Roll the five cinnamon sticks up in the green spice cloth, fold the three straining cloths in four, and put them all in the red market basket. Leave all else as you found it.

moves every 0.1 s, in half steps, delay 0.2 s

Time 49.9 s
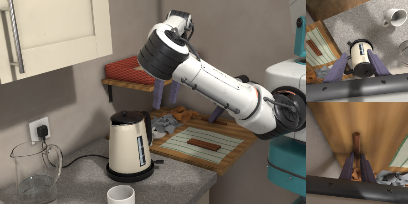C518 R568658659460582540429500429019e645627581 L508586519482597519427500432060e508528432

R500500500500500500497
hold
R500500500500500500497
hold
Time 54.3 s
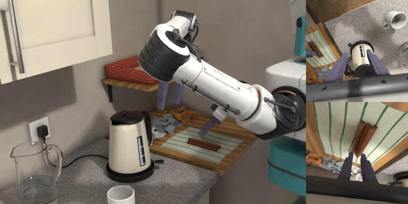C518 R548646595452578539454515413022e640638563 L512586517482597519427500432057e508528431

R506492508523480491500 L512500492
R506492508525478490500 L512500492500500500497
R507492510525480490500 L513500491
R506492508525480490504 L513500491
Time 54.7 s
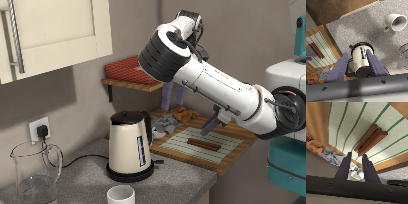C518 R549644597450574545470534411031e645637568 L515586515482596519427500432053e508528429

R506494508524480489500 L514500493
R507494510525482488500 L514500493499500498497
R506494508525482488500 L513500491
R506492508525482488504 L513500491500500500500
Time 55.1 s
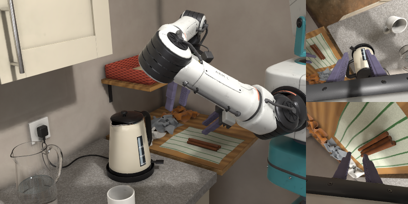C518 R551642599448569551487552416035e650635573 L518586513482596520427500432050e509528428

R508492509525482488500 L513500491
R508494509524482486500 L513500491500500500496
R506494508526484485500 L512500492
R506494508526484485505 L512500492
